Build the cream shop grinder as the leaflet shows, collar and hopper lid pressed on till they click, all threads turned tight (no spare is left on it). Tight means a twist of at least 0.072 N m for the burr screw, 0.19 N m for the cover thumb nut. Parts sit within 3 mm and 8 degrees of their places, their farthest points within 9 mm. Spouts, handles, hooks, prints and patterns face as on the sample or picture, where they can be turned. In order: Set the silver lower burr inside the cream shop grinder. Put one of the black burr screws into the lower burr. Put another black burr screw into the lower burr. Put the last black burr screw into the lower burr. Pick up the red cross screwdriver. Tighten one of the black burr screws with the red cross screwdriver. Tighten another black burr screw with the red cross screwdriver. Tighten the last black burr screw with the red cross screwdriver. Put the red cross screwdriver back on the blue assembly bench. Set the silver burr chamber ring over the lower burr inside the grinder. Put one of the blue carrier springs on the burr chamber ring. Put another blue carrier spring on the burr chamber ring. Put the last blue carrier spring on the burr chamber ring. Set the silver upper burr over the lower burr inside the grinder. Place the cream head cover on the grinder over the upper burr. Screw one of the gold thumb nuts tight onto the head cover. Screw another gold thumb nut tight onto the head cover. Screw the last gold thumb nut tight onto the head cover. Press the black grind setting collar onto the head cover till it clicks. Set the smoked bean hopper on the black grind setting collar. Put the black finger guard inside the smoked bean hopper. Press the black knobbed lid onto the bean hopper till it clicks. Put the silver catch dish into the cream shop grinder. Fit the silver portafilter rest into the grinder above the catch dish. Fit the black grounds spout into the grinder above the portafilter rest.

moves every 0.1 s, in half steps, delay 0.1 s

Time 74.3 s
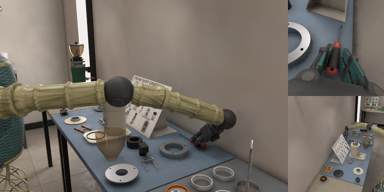C516 R564641544466570563588500548034e473561481

R499498501500500500490
R499498501500500500490
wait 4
R499492499
R499482499
R499464501e498484490
R499452501
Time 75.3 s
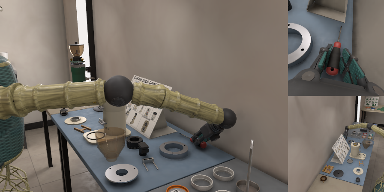C516 R564640544466570563588500548032e473560480

R499448499
R499450501
R499462501
R499478501
R499488501
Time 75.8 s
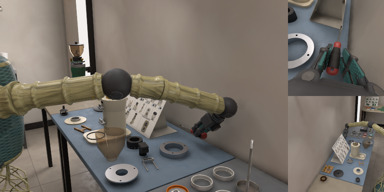C516 R564627544466570562588500548032e472553478

hold
hold
hold
R489490501491500495500
R476480500480500490500
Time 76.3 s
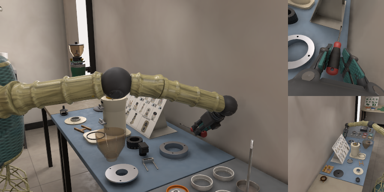C516 R564626544466571562588500548032e472552478

R460462499468500485500e470400473
R450454498459500479500e462390465
R445448496454500477500e453384471
R437444494448500474500e450386487
R432438498442500472500e443380513
